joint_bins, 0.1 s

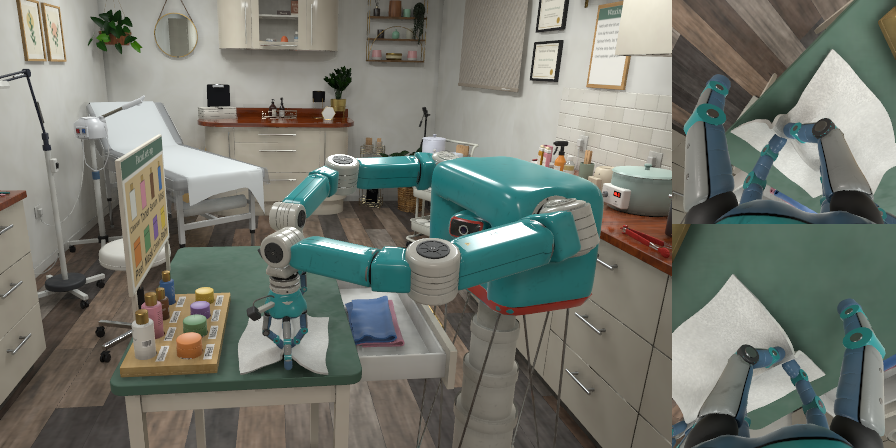R joints 93 22 -87 60 99 -79 -117, 549 -50 873, 0 1 -100, -99 13 0, 1, tips 0 -8 121, 75 0 121, 0 6 119, -83 0 119. L joints 79 28 -62 56 -101 93 34, 588 156 874, -2 -1 -100, 99 -13 -2, 1, tips 0 9 119, 76 0 121, 0 -5 119, -76 0 122. Torso joints 399. Base. Camera 740 1110 1426, -24 -93 -29, -97 25 2

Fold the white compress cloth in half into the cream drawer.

131 129 130 128 129 124 128 0 128 128 128 128 128 128 128 128 128 128 128 128 131 130 129 130 130 131 129 0 128 128 128 128 128 128 128 128 128 128 128 128 128 128 128 128
